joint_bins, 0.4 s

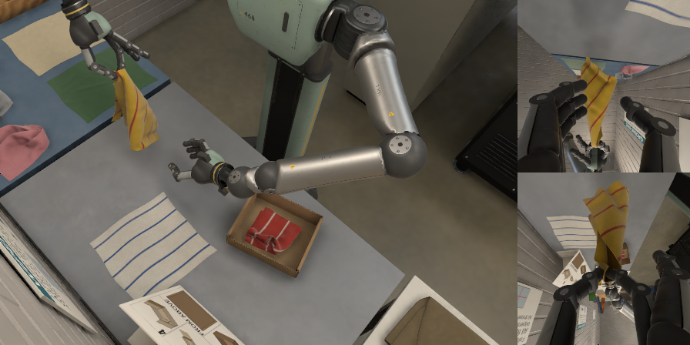R joints 105 59 -80 108 -80 33 -28, 503 -189 400, 3 55 -84, -100 6 0, 0, tips 0 -8 146, 23 78 145, 0 8 147, -23 87 141. L joints 92 51 -116 108 -12 26 -24, 505 25 223, 0 -88 -48, 100 0 0, 49, tips 0 34 145, 23 -33 147, 0 -33 147, -23 -33 147. Torso joints 790. Base. Camera 903 499 1202, -44 -26 -86, -62 78 8

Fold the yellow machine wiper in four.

170 99 81 125 117 123 138 0 128 128 128 128 128 128 128 128 128 128 128 128 128 128 128 128 128 128 128 101 128 128 128 128 128 128 128 128 128 128 128 128 128 128 128 128
